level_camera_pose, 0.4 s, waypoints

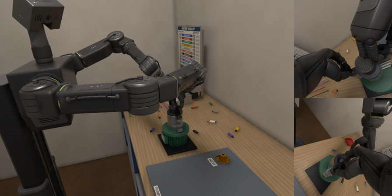R 106 378 801, 0 100 0, -50 0 87, 20, tips 15 23 104, 20 55 105, 6 56 105, -9 36 47, -18 35 43. L 82 375 906, 0 100 0, -91 0 -42, 20, tips 14 -24 104, 20 -57 106, 5 -56 104, -9 -35 47, -18 -35 43. Base. Camera 604, -3 37 93, 100 9 0
R526594450500600500450500587020t500500500i500500500m500500500r500500500l500500500 L521594476500600500409500458020t500500500i500500500m500500500r500500500l500500500 B500500500

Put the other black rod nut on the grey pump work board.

R527594451500600500450500587005t494516494i499492498m499492497r500499500 L521594477500600500409500458006t500484495i499510498m500508497l501501501
